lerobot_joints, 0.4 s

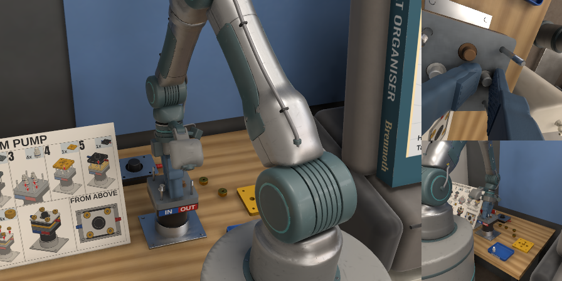R joints -15 45 112 5 42 -83, 430 123 148, -34 -3 -94, -94 -6 34, 15. Torso joints 378. Base. Camera -619 366 1086, 77 -24 -59, -26 -96 5
{"j1.pos": -15.0, "j2.pos": 45.0, "j3.pos": 112.2, "j4.pos": 5.2, "j5.pos": 42.2, "j6.pos": -83.5, "grip.pos": 16, "t1.pos": 377.7, "forward.pos": 0.0, "left.pos": 0.0, "turn_left.pos": 0.0}

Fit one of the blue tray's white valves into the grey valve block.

{"j1.pos": -15.0, "j2.pos": 44.8, "j3.pos": 112.2, "j4.pos": 5.1, "j5.pos": 42.3, "j6.pos": -83.2, "grip.pos": 19, "t1.pos": 377.5, "forward.pos": -0.1, "left.pos": 0.1, "turn_left.pos": 0.0}
